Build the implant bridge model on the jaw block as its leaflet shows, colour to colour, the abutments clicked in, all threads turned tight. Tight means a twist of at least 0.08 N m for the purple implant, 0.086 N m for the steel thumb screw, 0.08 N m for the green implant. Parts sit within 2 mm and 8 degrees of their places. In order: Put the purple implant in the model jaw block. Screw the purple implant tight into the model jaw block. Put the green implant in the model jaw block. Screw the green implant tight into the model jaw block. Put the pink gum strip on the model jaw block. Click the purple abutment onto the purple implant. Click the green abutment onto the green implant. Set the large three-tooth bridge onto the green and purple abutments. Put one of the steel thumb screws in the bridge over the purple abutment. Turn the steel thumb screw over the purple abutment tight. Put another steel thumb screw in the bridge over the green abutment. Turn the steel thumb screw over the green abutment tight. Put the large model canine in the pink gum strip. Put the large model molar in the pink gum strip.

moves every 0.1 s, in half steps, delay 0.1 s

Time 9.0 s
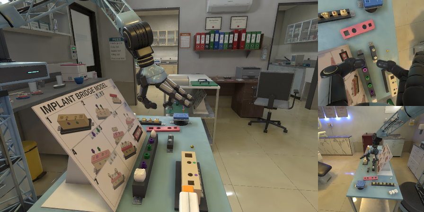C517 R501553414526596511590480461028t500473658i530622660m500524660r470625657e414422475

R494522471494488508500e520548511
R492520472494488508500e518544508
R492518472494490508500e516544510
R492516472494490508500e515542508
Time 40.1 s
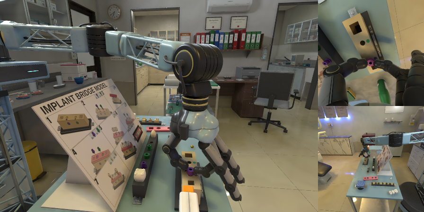C517 R521575346500600500581500442013t500479657i530612667m500516659r470612667e445487431

R499500498500570500500i500492505r500492505
R497500500500570500500i500492505r500492505e498504504
R497500500500570500500i500493504r500492505
R497500500500572500500r500493504e498504504
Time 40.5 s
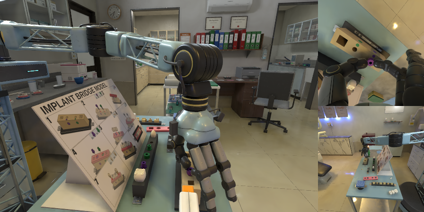C517 R521575345500600500540500408013t500480657i530602673m500516660r470602673e445487431

R497502500499572498500
R498502501499570498500t500505498i500498501m500490496r500498501
R498500501500570500500e498504504
R498500501502572499500
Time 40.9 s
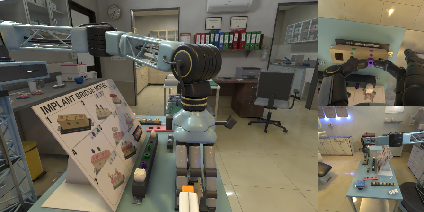C517 R521575345500600500487500401013t500480657i530599675m500516660r470597676e445487431

R498502501500572500500
R498502501500570500500e500502500
R498502501500570500500
R498502501500570500500e498504504
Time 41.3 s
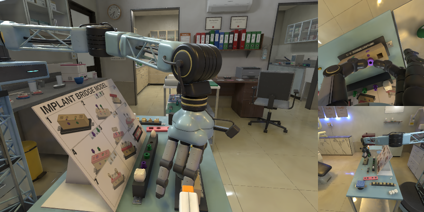C517 R520575345500600500438500421013t500480657i530598675m500516660r470597676e445487431

R498502501500566500500
R498502501500542500500
hold
hold
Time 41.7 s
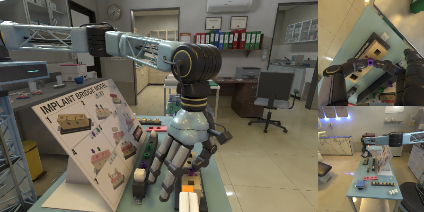C517 R520575345500600500413500451013t500480657i530598675m500516660r470597676e445487431

hold
R500500500500500500500
hold
hold
hold
R500500500
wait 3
R498500501500498500500t500504499i500499500m500493497
R498502501500494500500t500501500m500498499
R500502503500494500500t500499500i500501500m500501500
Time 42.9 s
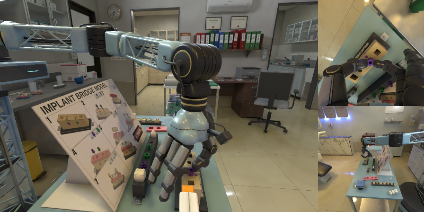C517 R520575345500600500413500451013t500480657i530597675m500516660r470597676e445487431

R500502503500494500500i500501500
R498502501500490500500t500499500m500501500
R500500500500480500500t500498500
R500500500500458500500t500496500m500503500e500504500
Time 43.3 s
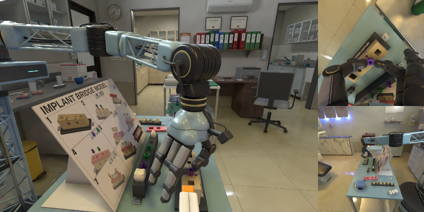C517 R520575346500600500416500446015t500479657i530598675m500517660r470597676e445487432

R502500499500438500500t500495500i500510494m500506499r500510494
R502502499500428500500t500497500i500515491r500516490
R500500497500426500500t500499500i500516490m500503500r500520487e500500497
R499498498500428500500i500514490r500515489
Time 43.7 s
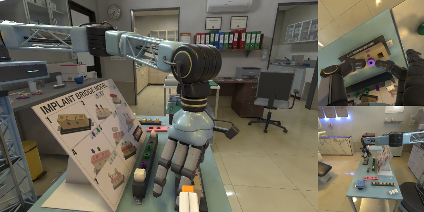C517 R521575346500600500445500416024t500475657i530607671m500522660r470605671e445486431

R500498500500428500500i500511491r500511491e500502500
R500498500500428500500i500508493r500507494
R500502500500426500500e500502500
R502500499500426500500i500503497r500503498
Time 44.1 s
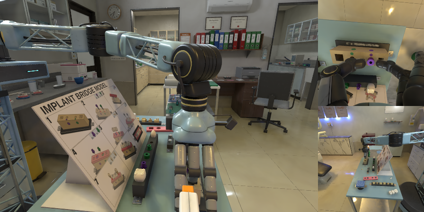C517 R520575345500600500497500400025t500475657i530622660m500523660r470622659e445486431

R500500500500428500500e500500500
R500498500500428500500i500501499
R500500500500428500500e498498501
R502498499500428500500
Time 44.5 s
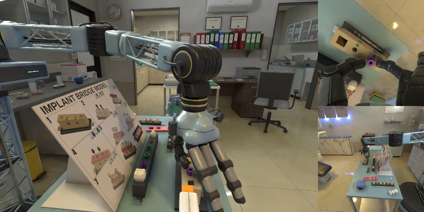C517 R521575346500600500550500413025t500475657i530624657m500523660r470625657e445486431

R500500500500426500500e500502500
R500500500500426500500
R500502500500428500500
R500498500500428500500e498496501
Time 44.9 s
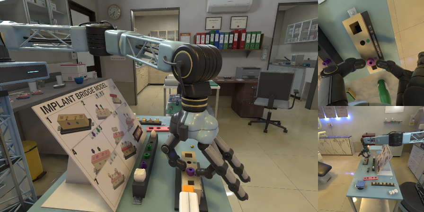C517 R521576346500600500588500453025t500475657i530625657m500523660r470625657e445486431

R498500501498428501500
R500500503498428501500e500500503
R501500502500426500500e502502499
R500500500500426500500
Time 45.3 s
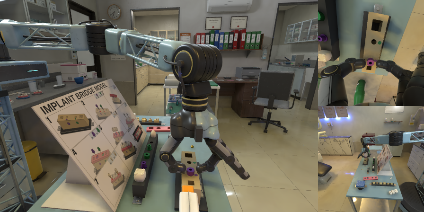C517 R521575346500600500600500506025t500475657i530625657m500523660r470625657e445485431

R497500500500432500500e502498499
R498498501500458500500
hold
hold
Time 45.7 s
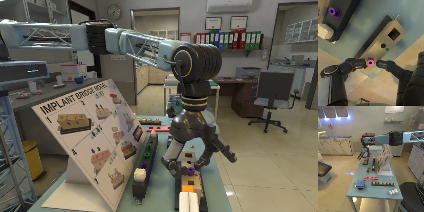C517 R521575346500600500587500550025t500475657i530625657m500523660r470625657e445484431

hold
R500500500500502500500t500502501m500498500
R500500500500506500500t500505501m500495500
R500500500500512500500
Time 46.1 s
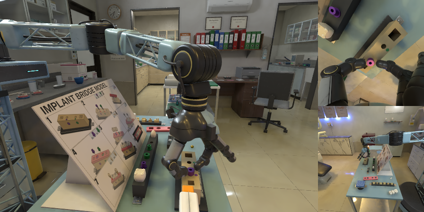C517 R521575346500600500587500550025t500475657i530625657m500523660r470625657e445485431

R500500500500520500500t500504500m500495500
R502500499500540500500t500499499m500495500e498508501
R502500499500562500500m500495500
R500500500500572500500t500501498i500499501m500498498r500499501
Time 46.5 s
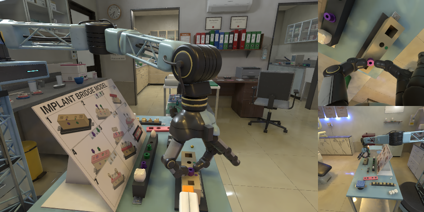C517 R521575346500600500594500534017t500478659i530625657m500518660r470625657e445485431

R499500498500574500500t500505498i500495504m500495497r500494505e498502501
R497500497500574500500t500507497i500493506m500492495r500493506
R499502498502574499500i500492506r500493506e498504501
R499500498502574499500i500492506m500492496r500492506
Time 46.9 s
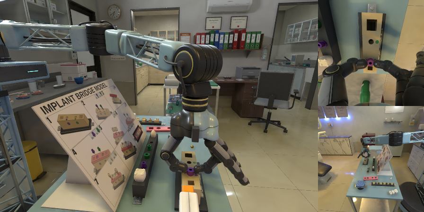C517 R521575346500600500598500480013t500479657i530621660m500516659r470620661e445485431

R499500498500574500500t500505499i500492506m500492497r500492506e500508500
R499500498500572500500i500492505r500492506
R499500498500572500500i500492505m500491496r500492505
R499500498499574498500i500492505r500493504e501504502
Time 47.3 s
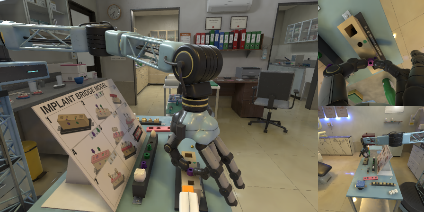C517 R521575346500600500572500431012t500480657i530611667m500516659r470611668e445486431

R497502500499574498500i500492505
R498502501500574500500i500492504r500495503e500504500
R497502500502574499500i500492504r500494503
R497502500502572499500e498502504
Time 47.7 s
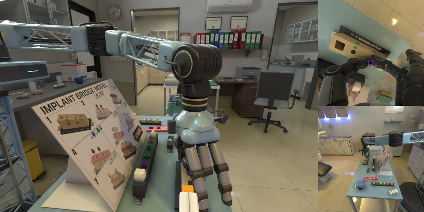C517 R521575345500600500525500403012t500480657i530601673m500516659r470604672e445486431

R497502500500572500500
R498502501500574500500r500497501e500504503
R498502501500574500500
R497502503500574500500e498506507
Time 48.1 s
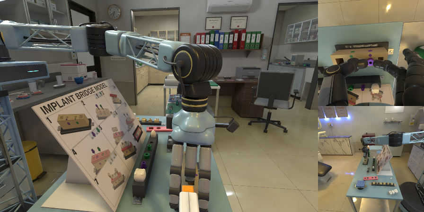C517 R521575345500600500470500405012t500480657i530596676m500516659r470598675e445487431

R497502503500574500500
R497502503500574500500
R498502501500568500500e498504504
R498502501500542500500
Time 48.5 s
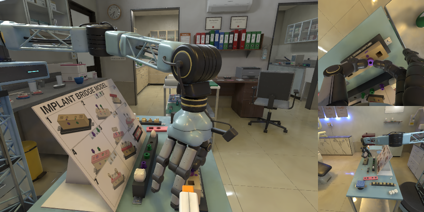C517 R520575345500600500424500435012t500480657i530596676m500515659r470596676e445487431

Rt500502499i500503499m500496498r500502499
Ri500508496r500507496
Ri500510495r500510495
Rt500502499i500506497m500497499r500506497
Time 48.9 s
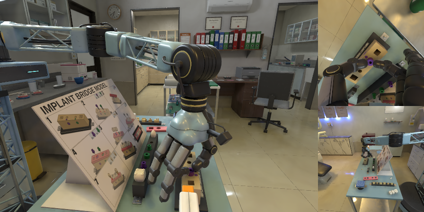C517 R520575345500600500413500451012t500480658i530599674m500515659r470598674e445487431

Rt500501500i500498501m500499500r500498501
R500502503500496500500t500499500i500493504m500501500r500493504
R500502503500494500500i500494503r500494503
R500502503500492500500t500499500m500501500
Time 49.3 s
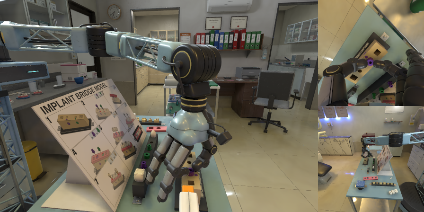C517 R520575345500600500413500450014t500479658i530601673m500516659r470601673e445487431

R500502500500488500500t500498500m500501500
R500500500500480500500t500496500m500503500
R500500500500458500500t500495500m500505500e500500500
R500500500500438500500m500504500
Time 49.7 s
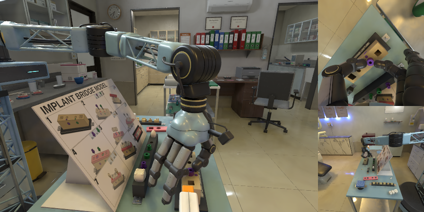C517 R520576345500600500418500442018t500477657i530598675m500518659r470598675e445487431

R500500500500430500500t500499500i500512493m500503500r500512493e500502500
R502498499500430500500i500517490r500517490
R502500499500430500500i500516490m500501501r500516490e500500497
R502498499500428500500t500501501i500514490r500513491
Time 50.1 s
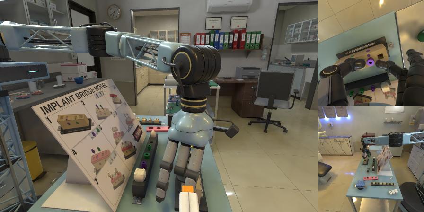C517 R520576345500600500455500411025t500474657i530608669m500522659r470607669e445487431

R500500500500428500500i500510492r500510492e500502500
R500500500500430500500i500507494r500508494
R500500500500430500500i500504496r500505496
R500498500500430500500e500500500
